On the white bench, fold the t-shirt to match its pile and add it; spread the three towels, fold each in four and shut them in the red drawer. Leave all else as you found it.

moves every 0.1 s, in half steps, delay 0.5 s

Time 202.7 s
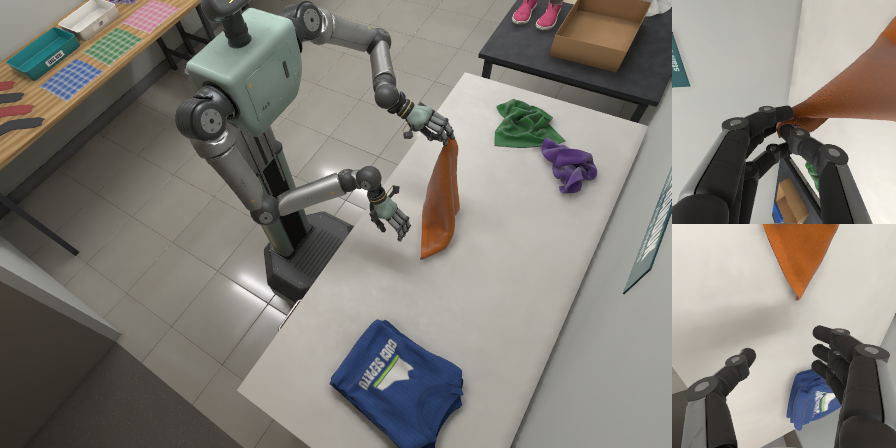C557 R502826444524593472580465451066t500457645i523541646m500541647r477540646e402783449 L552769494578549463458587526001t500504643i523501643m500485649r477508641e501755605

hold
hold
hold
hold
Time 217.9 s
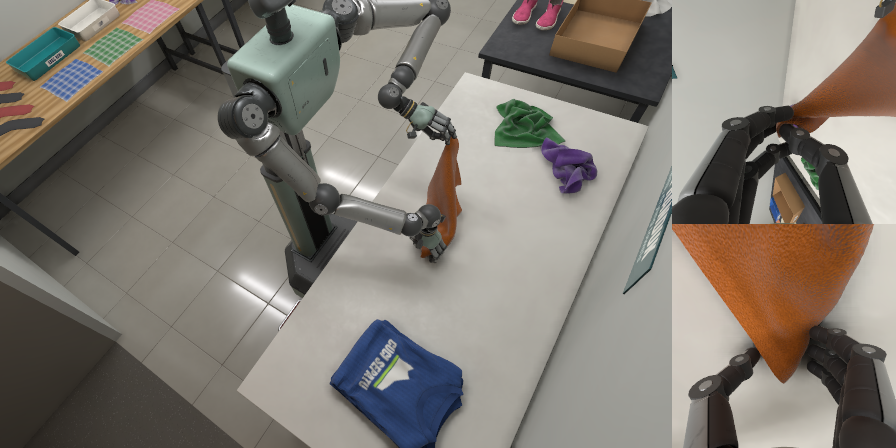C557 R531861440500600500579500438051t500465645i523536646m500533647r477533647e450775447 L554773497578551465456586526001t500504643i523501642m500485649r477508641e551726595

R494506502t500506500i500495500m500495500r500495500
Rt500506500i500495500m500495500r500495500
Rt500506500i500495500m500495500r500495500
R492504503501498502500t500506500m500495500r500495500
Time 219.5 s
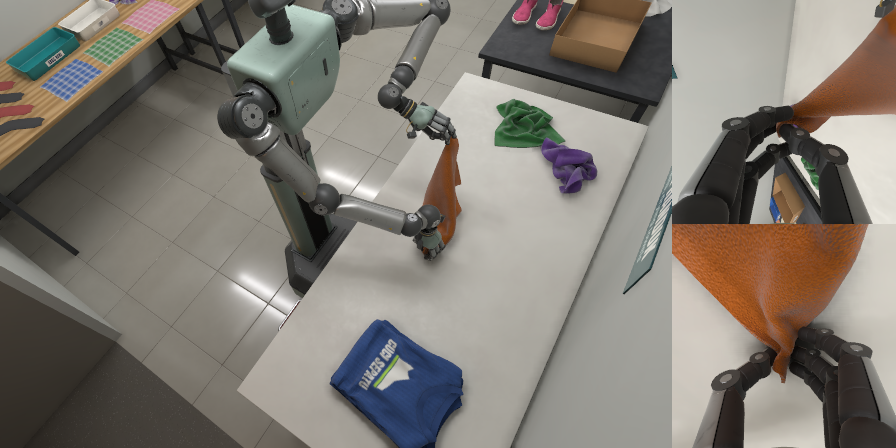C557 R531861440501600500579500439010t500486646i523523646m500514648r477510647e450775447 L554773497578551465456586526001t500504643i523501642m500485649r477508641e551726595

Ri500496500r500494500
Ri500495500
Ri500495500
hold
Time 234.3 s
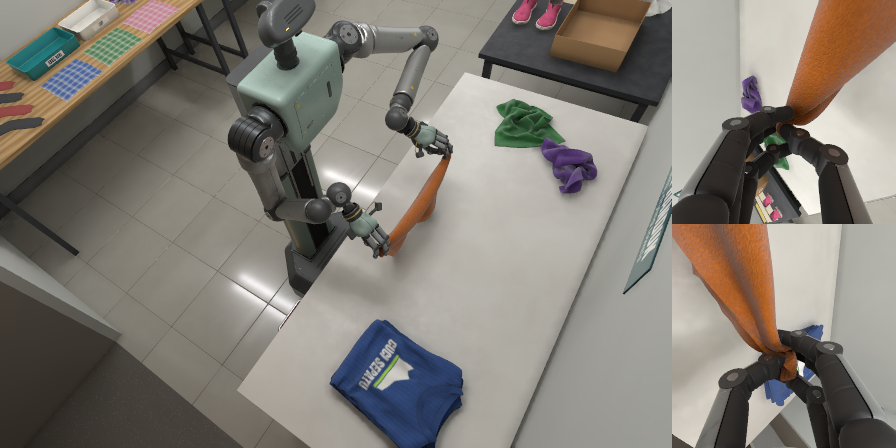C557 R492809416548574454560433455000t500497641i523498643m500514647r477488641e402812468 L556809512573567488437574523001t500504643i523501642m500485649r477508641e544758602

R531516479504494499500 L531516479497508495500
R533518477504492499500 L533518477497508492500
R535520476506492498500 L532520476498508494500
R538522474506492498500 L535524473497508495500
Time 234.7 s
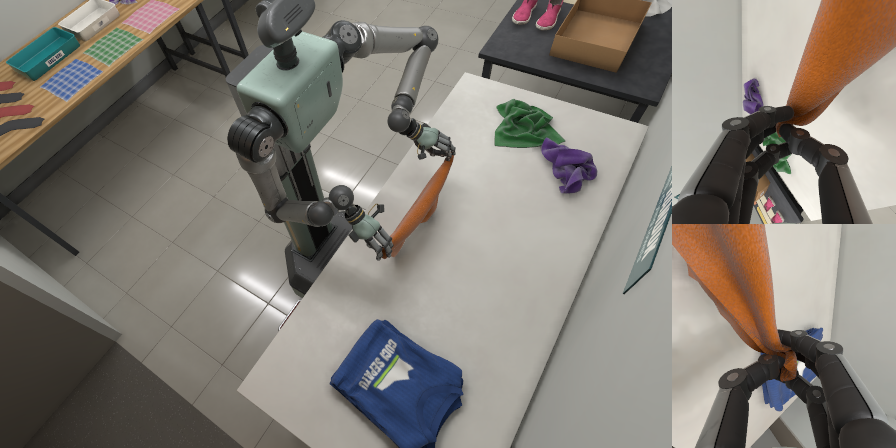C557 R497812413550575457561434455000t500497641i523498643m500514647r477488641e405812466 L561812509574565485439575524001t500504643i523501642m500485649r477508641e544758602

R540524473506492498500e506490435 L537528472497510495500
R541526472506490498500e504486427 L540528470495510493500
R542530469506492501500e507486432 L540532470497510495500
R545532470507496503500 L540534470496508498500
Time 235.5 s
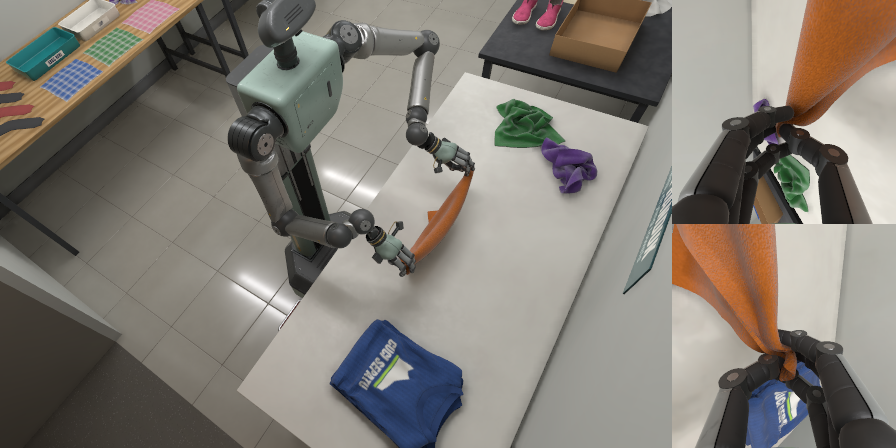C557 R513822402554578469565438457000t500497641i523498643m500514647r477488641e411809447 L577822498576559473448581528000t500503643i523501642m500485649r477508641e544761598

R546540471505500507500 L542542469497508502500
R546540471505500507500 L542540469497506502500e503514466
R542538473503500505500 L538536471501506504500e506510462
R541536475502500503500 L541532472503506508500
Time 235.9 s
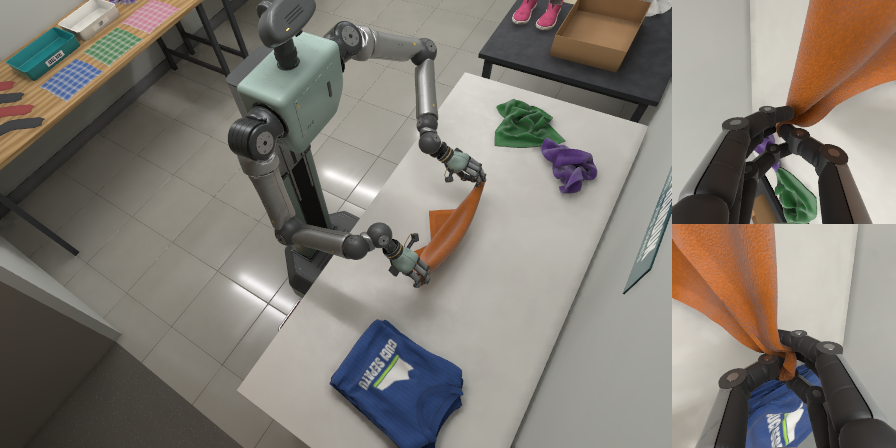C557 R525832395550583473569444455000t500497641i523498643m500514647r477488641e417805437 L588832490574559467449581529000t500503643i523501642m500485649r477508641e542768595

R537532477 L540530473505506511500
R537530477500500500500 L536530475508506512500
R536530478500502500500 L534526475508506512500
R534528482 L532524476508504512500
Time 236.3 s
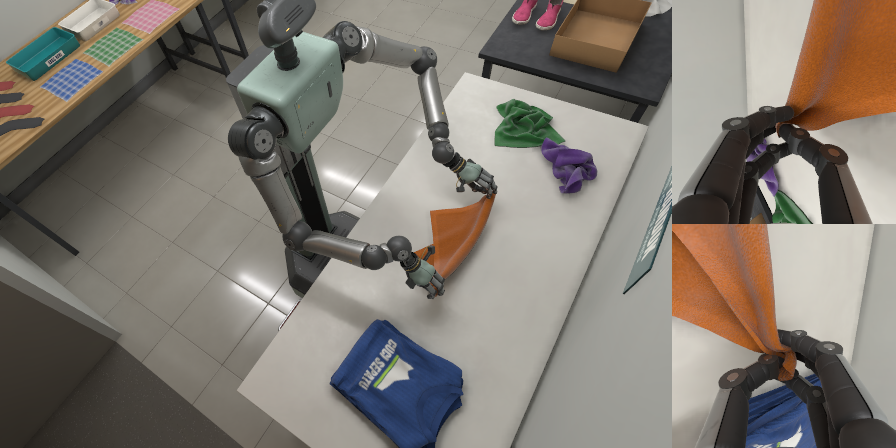C557 R534840389545586475571448453000t500497641i523498643m500514647r477488641e426799429 L597840484571560463448580530000t500503643i523501642m500485649r477508641e542771588

R530526484498500501500 L529520478507504510500
R528522484 L525518480506504508500
R524520486500502500500 L525518483506504508500
R521518488 L521514485506502508500
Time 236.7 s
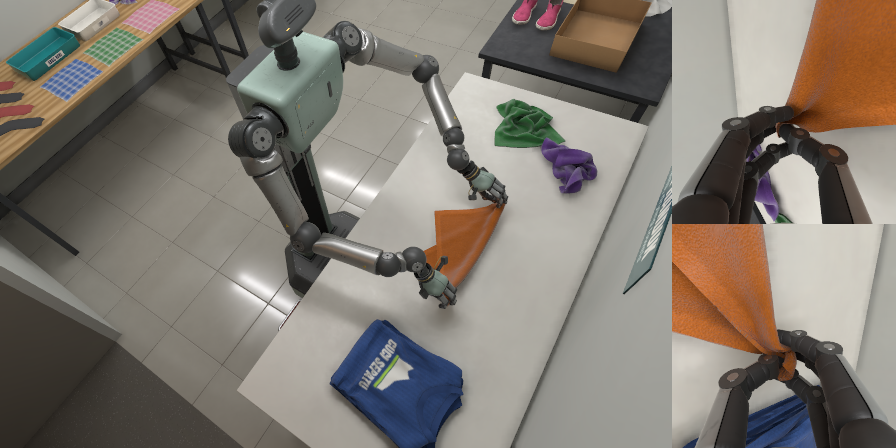C557 R544849383544586475572450452000t500497641i523498643m500514647r477488641e434794425 L606848477563568464442573537000t500503643i523501642m500485649r477508641e543774579

R513508494500500500500 L510506490
R503500501 L501500497
hold
hold
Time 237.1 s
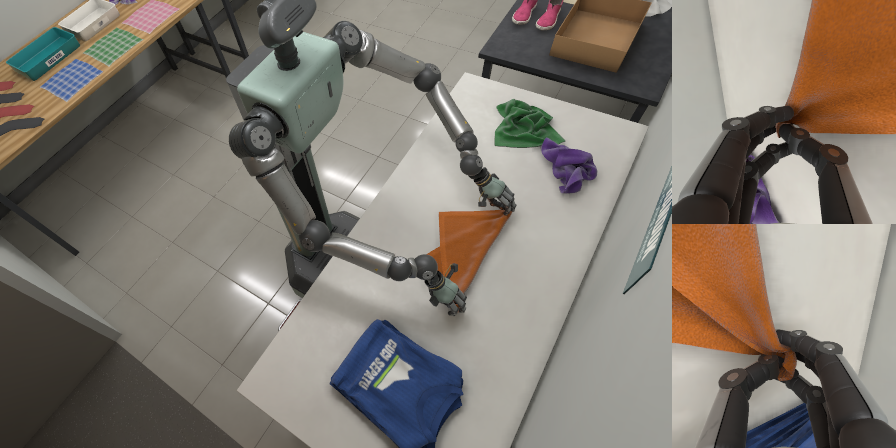C557 R550854379543587474572450451000t500497641i523497643m500514647r477488641e441790424 L613853473557574465438567542000t500503643i523501642m500485649r477508641e543775569

hold
hold
L502498499
R498500501
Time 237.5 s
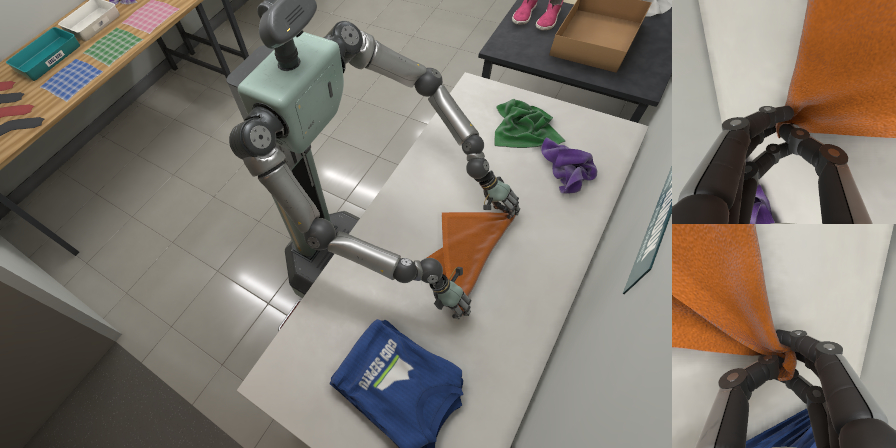C557 R551855379543587475572450452000t500497641i523497643m500514647r477488641e444788424 L613854472556575466438566542000t500503643i523501642m500485649r477508641e543774566

L500496500
R498498501
hold
L498498501
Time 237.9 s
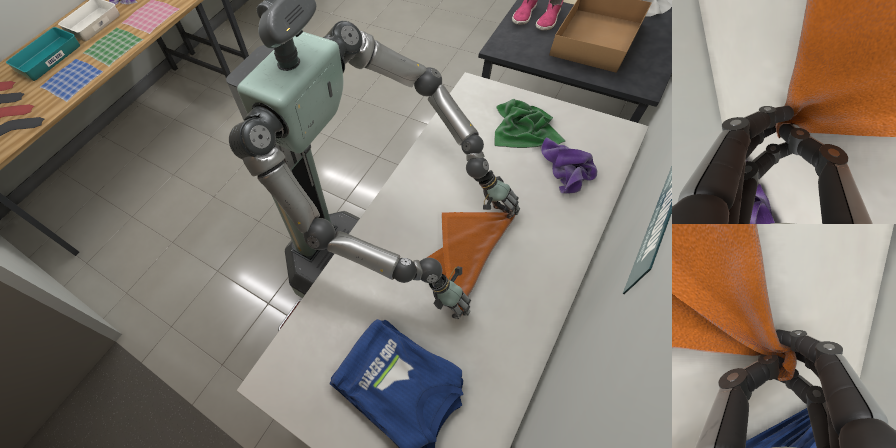C557 R551855379543587474572450452000t500497641i523497643m500514647r477488641e444788424 L614854472556575466438566542000t500503643i523501642m500485649r477508641e543774566

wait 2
Rt500508495i500502500m500488495r500506502
Rt500490501i500516503m500502498r500518505
Rt500472503i500531504m500515499r500537506
Rt500472504i500528503m500517499r500539504
Rt500472503i500519501m500518500
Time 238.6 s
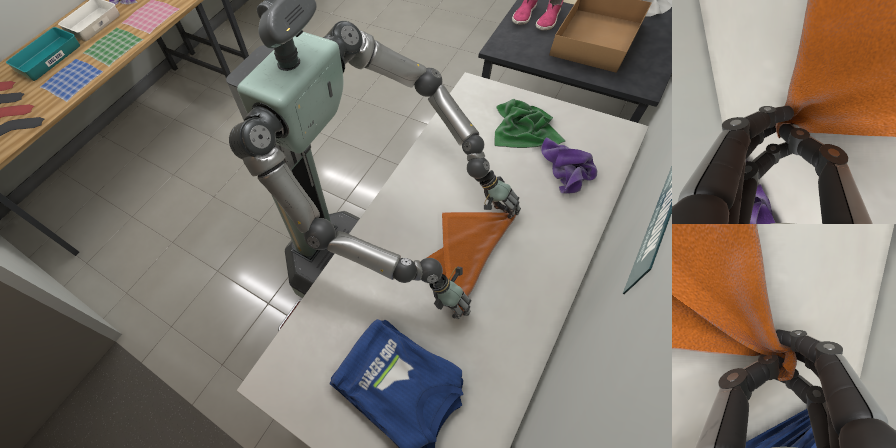C557 R552855379543587474572450452000t500497641i523497643m500514647r477488641e444788424 L614854472556575466438566542000t500503643i523501642m500485649r477508641e543774566

Rt500485501i500513500m500509500r500516500
hold
Ri500505500
hold
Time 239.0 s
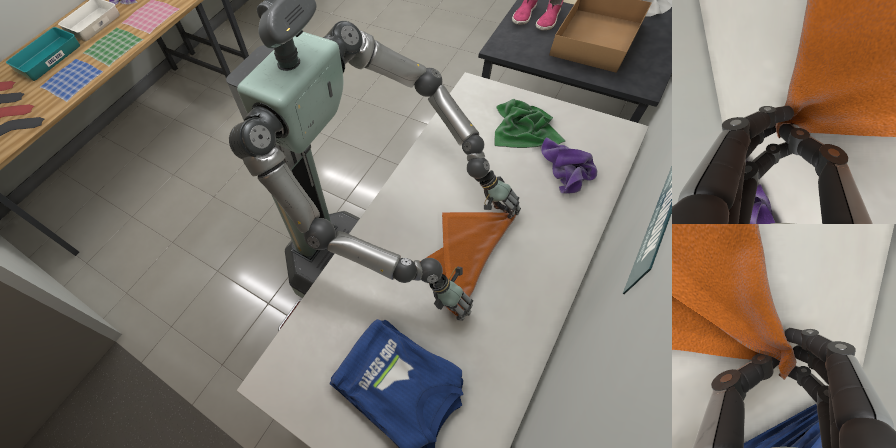C557 R552855379543587474572450452026t500480644i523521647m500524646r477517647e444788424 L614854472556575466438566542000t500503643i523501642m500485649r477508641e543774566

hold
hold
hold
R497496499
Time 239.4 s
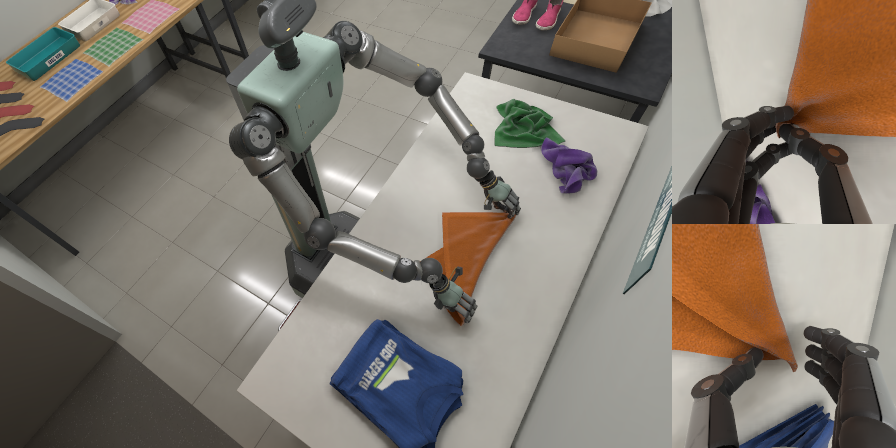C557 R552855378543587474572450452050t500465645i523533647m500533646r477533647e444788424 L614854472556575466438566542000t500503643i523501642m500485649r477508641e543774566

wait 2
R499496498
hold
R499496498501500502500
R498494497502500506500
R498490494503500508500
R499484491503502508500
R498484489504502509500
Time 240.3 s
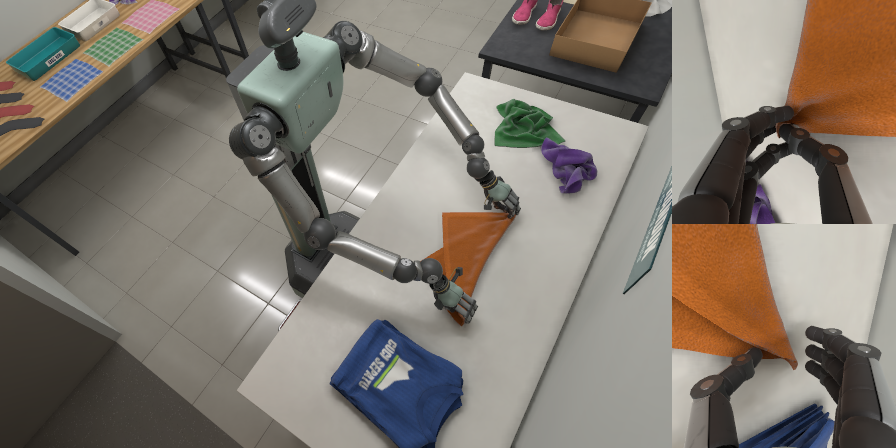C557 R552855378543587474572450452050t500465645i523533647m500533646r477533647e444788424 L614854472556575466438566542000t500503643i523501642m500485649r477508641e543774566

R497480492504500509500
R496476498504502509500
R491468508506506508500
R485458517506508508500
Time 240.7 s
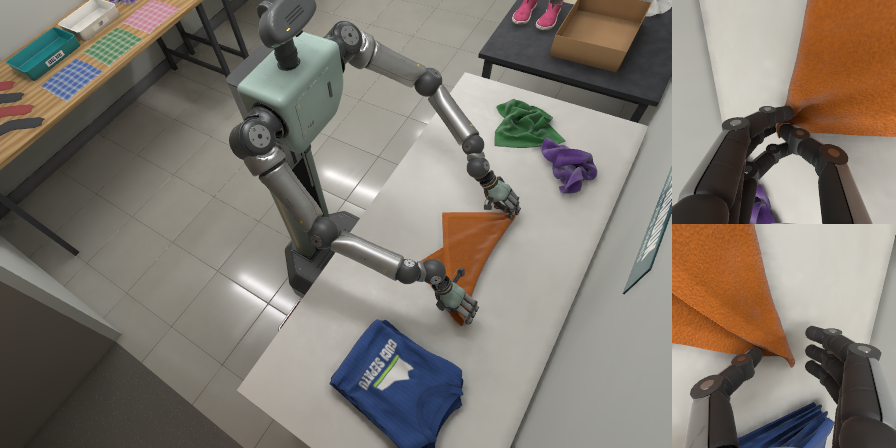C557 R552853376538589476574455450050t500465645i523533647m500533646r477533647e448785423 L614854472556575466438566542000t500503643i523501642m500485649r477508641e543774566

R476456526506508508500
R473458531506508508500
R472472534506508508500
R473484535506510508500
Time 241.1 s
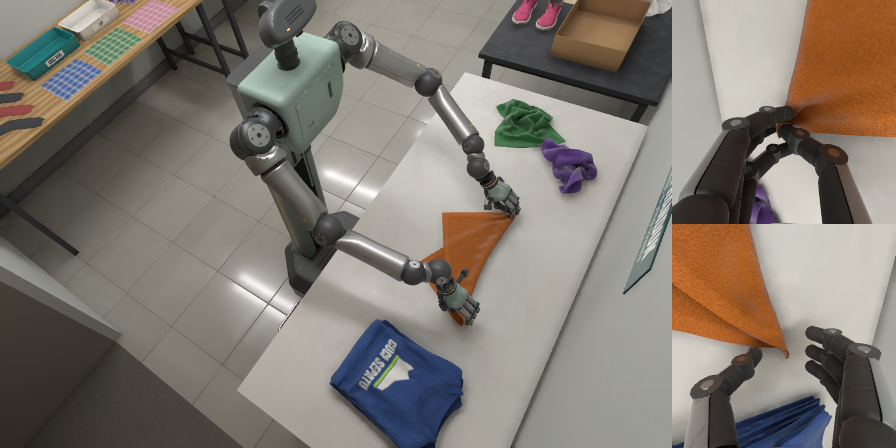C557 R551847376531593479575462446050t500465645i523533647m500533646r477533647e452781422 L614854472556575466438566542000t500503643i523501642m500485649r477508641e543774566

R474494537507512507500
R477498537506512505500
R477500540506512505500
R477502545506512505500
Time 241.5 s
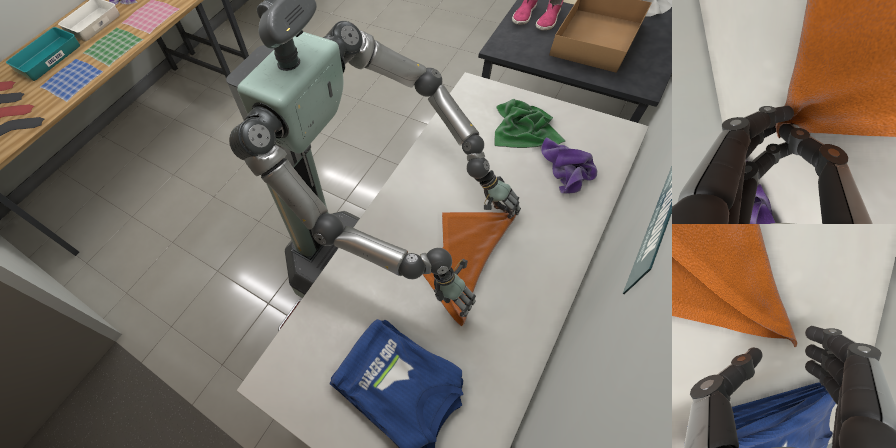C557 R545840383524595481574469440050t500465645i523533647m500533646r477533647e451785426 L614854472556575466438566542000t500503643i523501642m500485649r477508641e543774566

R478502546506514505500
R478502549505514507500
R479504551505512507500
R480506552505512504500
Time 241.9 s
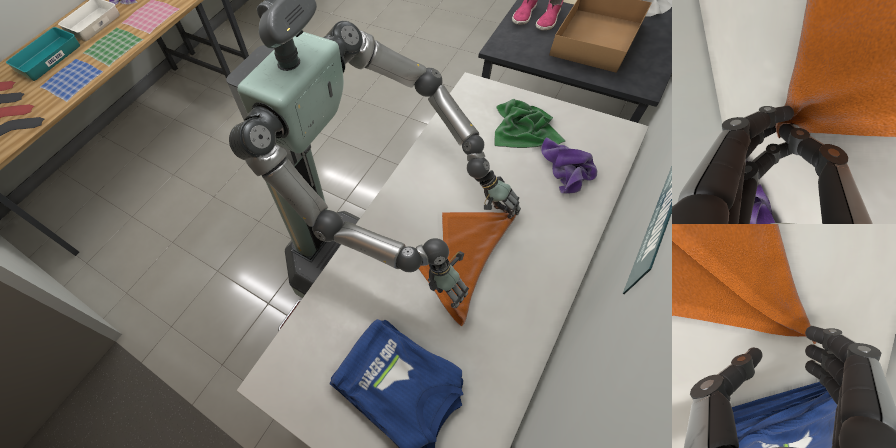C557 R541840390519597483570474433050t500465645i523533647m500533646r477533647e450790433 L614854472556575466438566542000t500503643i523501642m500485649r477508641e543774566

R480510555505512504500
R481512557506512505500
R481514557506510505500
R480514560505510504500
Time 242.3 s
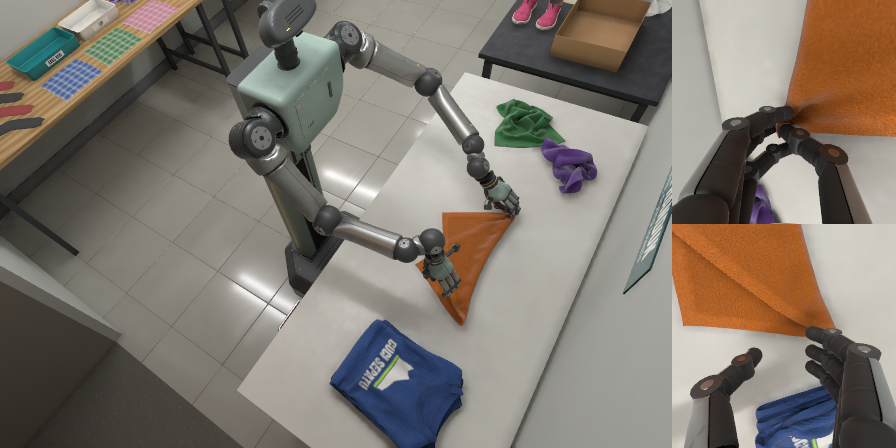C557 R537841401514598485564480426050t500465645i523533647m500533646r477533647e449795441 L614854472556575466438566542000t500503643i523501642m500485649r477508641e543774566

R479518561505512504500
R480520560506512505500
R486514543
R494506516501502502500
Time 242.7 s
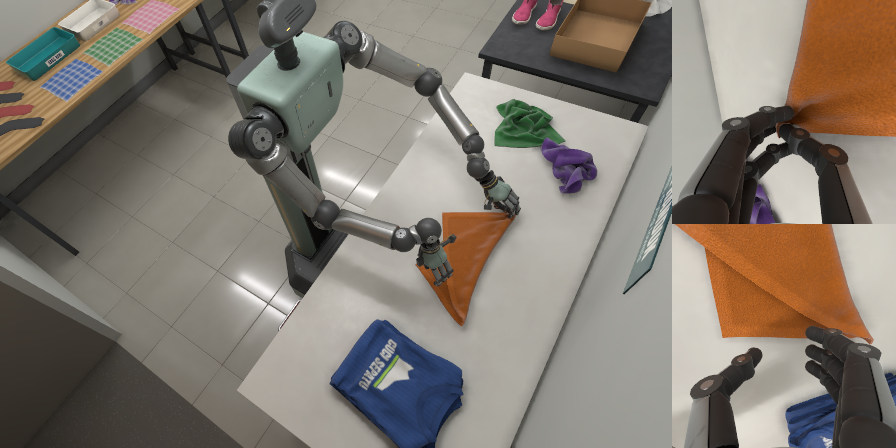C557 R533844413509599488558485420050t500465645i523533647m500533646r477533647e447799450 L614854472556575466438566542000t500503643i523501642m500485649r477508641e543774565

hold
hold
hold
R496498501
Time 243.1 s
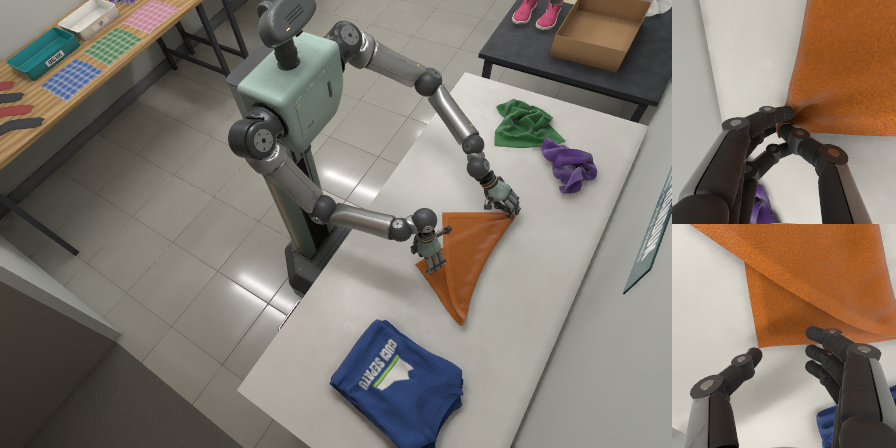C557 R529848426506599491552489415050t500465645i523533647m500533646r477533647e443802456 L614854472556575466438566542000t500503643i523501642m500485649r477508641e543774565

R496500501
R496506501501502502500
R497512499
R496518498501502502500
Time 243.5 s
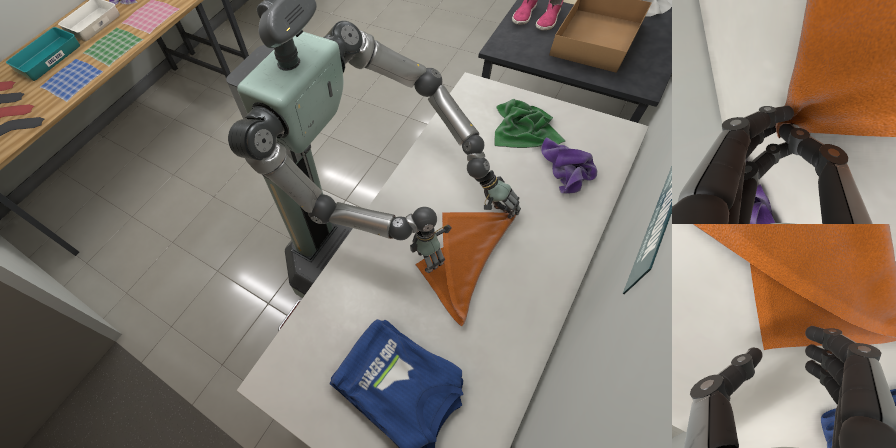C557 R529848425505599491552490415050t500465645i523533647m500533646r477533647e443802456 L614854472556575466438566542000t500503643i523501642m500485649r477508641e543774565

R494520499501502502500
R494522499502502503500
R494524499502502503500
R496524501502502503500
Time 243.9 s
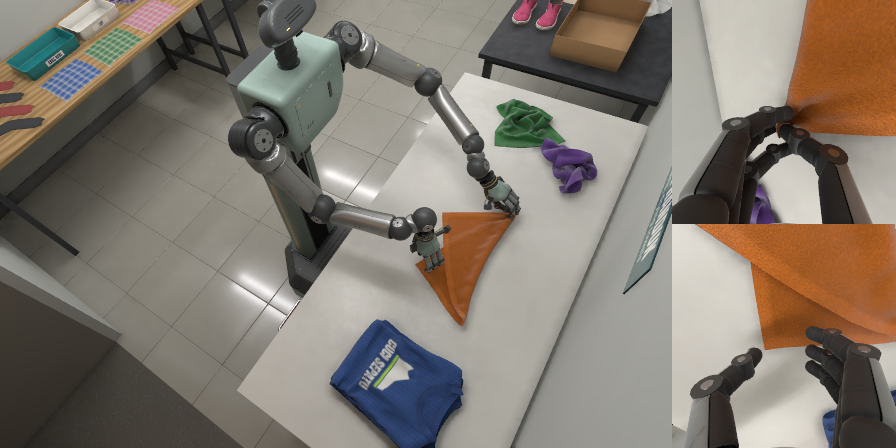C557 R529850425504600492551491415050t500465645i523533647m500533646r477533647e443802456 L614854472556575466438566542000t500503643i523501642m500485649r477508641e543774565

R496520501
R494516499501500502500
R496512498501502502500
R497506499
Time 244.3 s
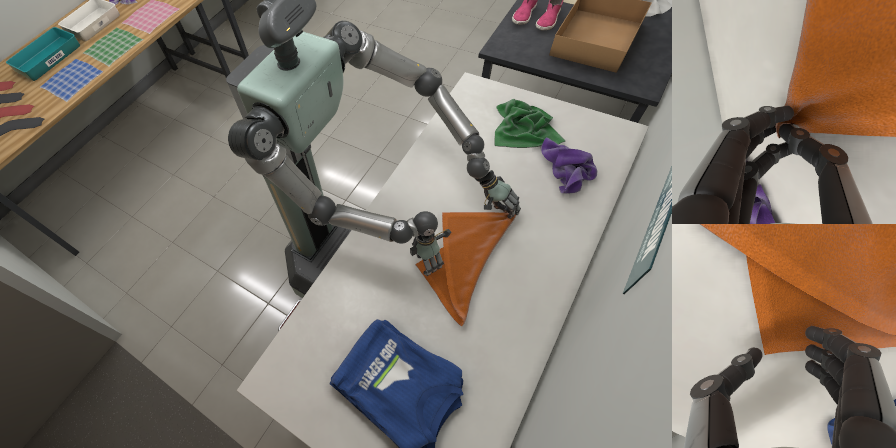C557 R528855425502600493550493414050t500465645i523533647m500533646r477533647e443802454 L614854472556575466438566542000t500503643i523501642m500485649r477508641e543774565

R497500499500500500500
hold
hold
hold
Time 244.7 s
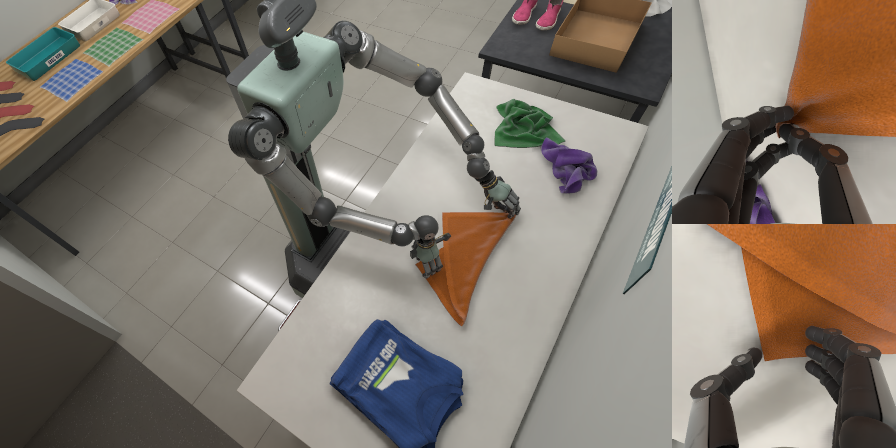C557 R528859425499600494549495413050t500465645i523533647m500533646r477533647e443801453 L614854472556575466438566542000t500503643i523501642m500485649r477508641e543774565

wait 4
R497500499
R497502499
R497504499
R497504499
R497504499
R497504499
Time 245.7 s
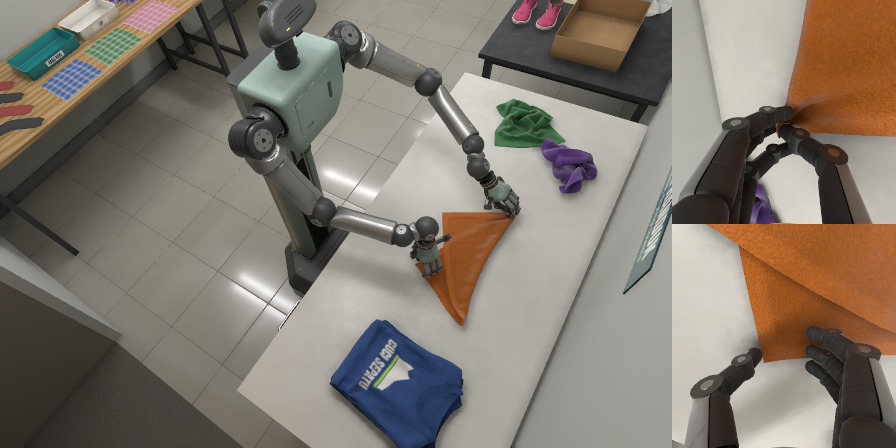C557 R528860425499600494549495413050t500465645i523533647m500533646r477533647e443801453 L614854472556575466438566542000t500503643i523501642m500485649r477508641e543774565

R498504501
R498504501
hold
hold
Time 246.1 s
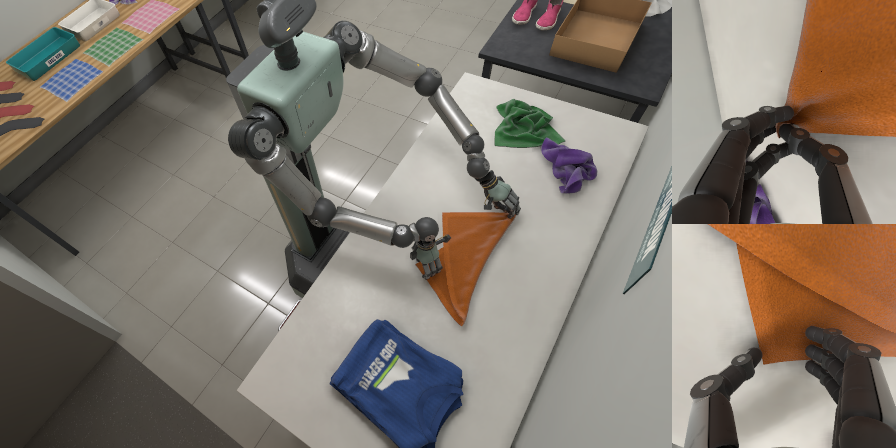C557 R528861425499600494549495413050t500465645i523533647m500533646r477533647e443801452 L614854472556575466438566542000t500503643i523501642m500485649r477508641e543774565

R497504499t500502500i500498500m500498500r500498500
R499504498t500505500i500495500m500495500r500495500
R499504496
R501504494t500505500i500495500m500495500r500495500
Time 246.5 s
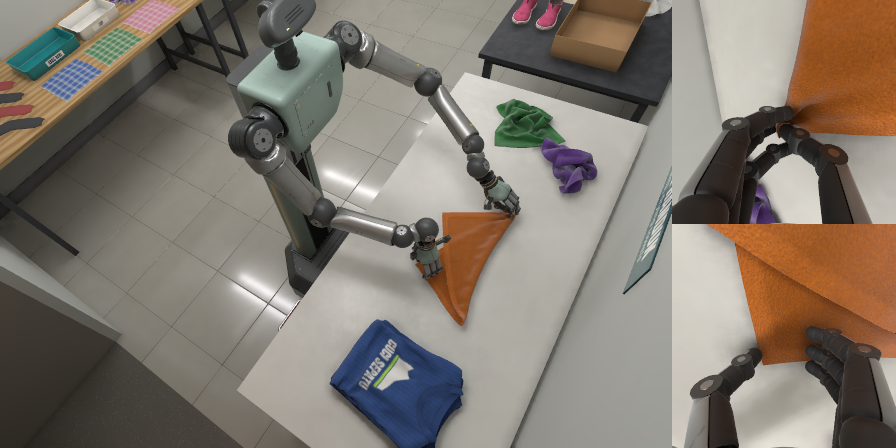C557 R528861425500600494549495413050t500465645i523533646m500533646r477533647e443801452 L614854472556575466438566542000t500503643i523501642m500485649r477508641e543774565

R500504493t500505500i500495500m500495500r500495500
R500506493t500505500i500495500m500496500r500495500
R501504494t500505500i500496500m500496500r500495500
R499504496t500505500i500496500m500496500r500495500
R501504494t500505500i500496500m500496500r500495500
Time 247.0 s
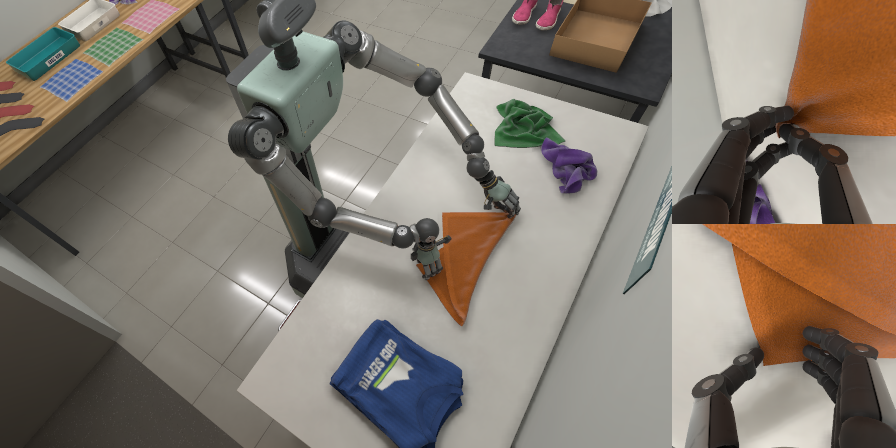C557 R528861424500600494549495413043t500468645i523529646m500528646r477528647e444801451 L614854472556575466438566542000t500503643i523501642m500485649r477508641e543774565

R500504493t500505500i500496500m500496500r500495500
R500504493t500505500i500496501m500496501r500495500
R499504496t500505500i500497501m500497501r500495500
R499504496t500505500i500497501m500497501r500496500
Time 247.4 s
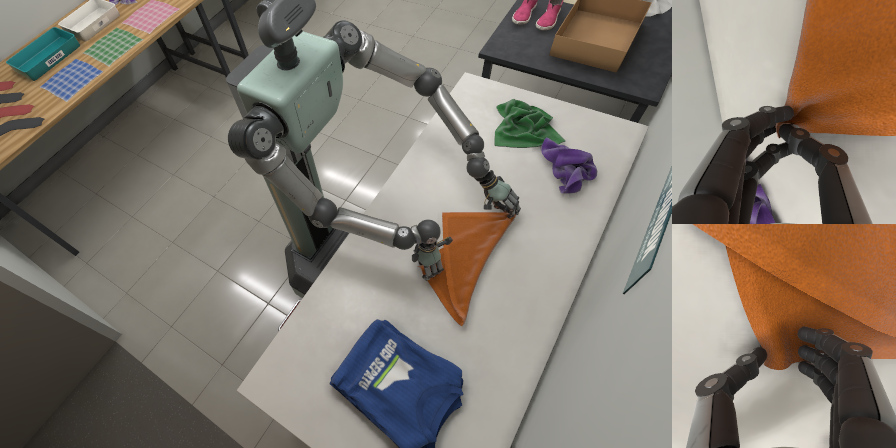C557 R529861422500600494549495413032t500472645i523523646m500522646r477522646e445800451 L614854472556575466438566542000t500503643i523501642m500485649r477508641e543774565

R500504493t500505500i500496500m500496500r500495500
Rt500505500i500496500m500496500r500495500
R498506497t500505500i500497501m500496501r500496500
R497504499t500505500i500497501m500497501r500496500
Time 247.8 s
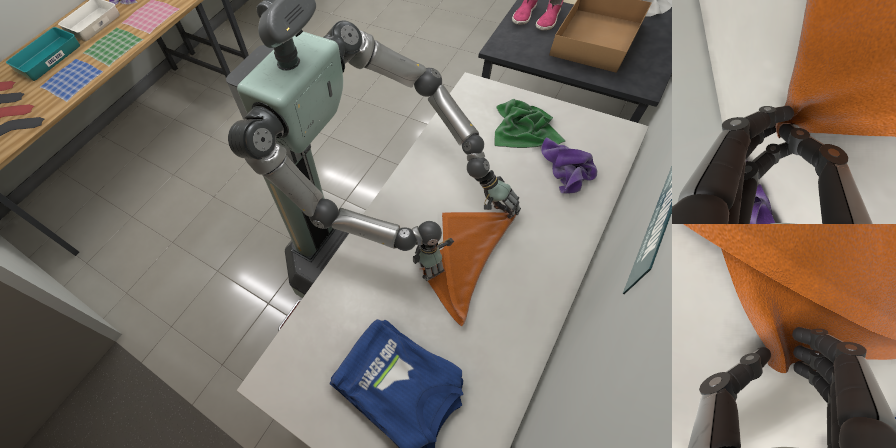C557 R530861421500600494549495413022t500477645i523517646m500517646r477516646e446799450 L614854472556575466438566542000t500503643i523501642m500485649r477508641e543774565

Rt500505500i500497501m500496501r500496500
Rt500505500i500496500m500495500r500496500
Rt500505500i500496500m500495500r500495500
Rt500505500i500496500m500494500r500495500
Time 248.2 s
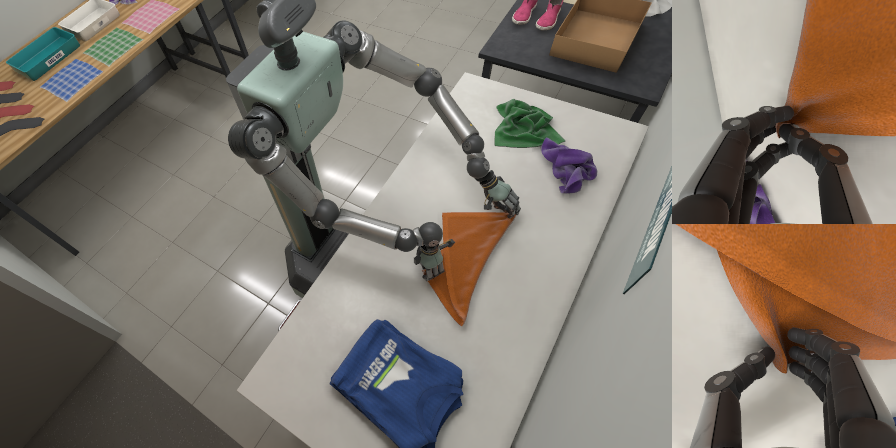C557 R531861420500600494549495413013t500482645i523513646m500512646r477511646e446799449 L614854472556575466438566542000t500503643i523501642m500485649r477508641e543774565

Rt500506499i500496500m500499499r500495500
Rt500507499i500496500m500499499r500495500
Rt500502499i500495500r500495500
hold
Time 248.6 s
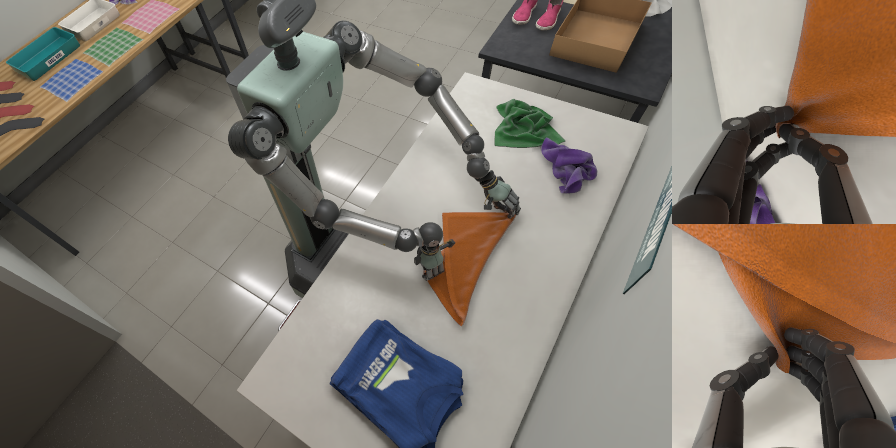C557 R531861420500600494549494413006t500486646i523508646m500509647r477507647e446799449 L614854472556575466438566542000t500503643i523501642m500485649r477508641e543774565

Ri500495500m500499500
Rt500505498i500499499m500498499r500498499
Rt500514494i500495498m500493498r500494497
Rt500523489i500491495m500489495r500490494
